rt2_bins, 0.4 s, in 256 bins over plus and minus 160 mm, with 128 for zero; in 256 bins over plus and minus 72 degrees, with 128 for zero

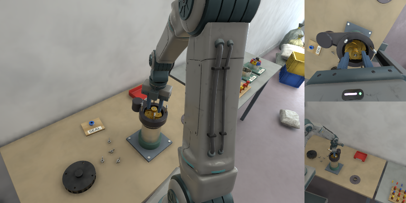R 388 -248 1016, 0 0 -100, -93 -36 0, 38. Base. Camera 65 210 1529, 45 -61 -65, -75 -66 10

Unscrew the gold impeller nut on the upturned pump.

0 128 128 128 128 128 37 168 128 128 128
